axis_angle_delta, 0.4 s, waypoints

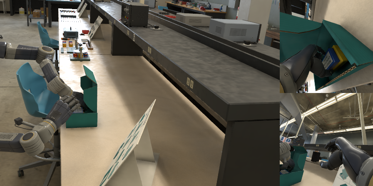R 467 -312 1115, 46 85 -25, 41 4 91, 52, tips 15 13 124, 21 80 125, 4 80 125, -12 81 121, -27 82 109. L 539 89 931, 0 55 -83, -100 1 1, 38, tips 15 -10 124, 15 -81 125, 6 -45 63, -10 -42 56, -22 -42 51. Base. Camera 415 -1544 1623, 26 91 -33, 97 -25 7

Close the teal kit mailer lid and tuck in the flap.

right position: 0.0 0.0 0.0; rotation: -0.73 0.68 -0.02 0.1; gripper: 5.2; thumb: 0.0 0.0 0.0; index: 0.0 0.0 0.0; middle: 0.0 0.0 0.0; ring: 0.0 0.0 0.0; little: 0.0 0.0 0.0
left position: 0.0 0.0 0.0; gripper: 4.7; thumb: 0.0 0.4 0.0; index: 0.0 -0.7 0.0; middle: 0.0 0.1 0.8; ring: 0.0 0.2 0.7; little: 0.0 0.2 0.6
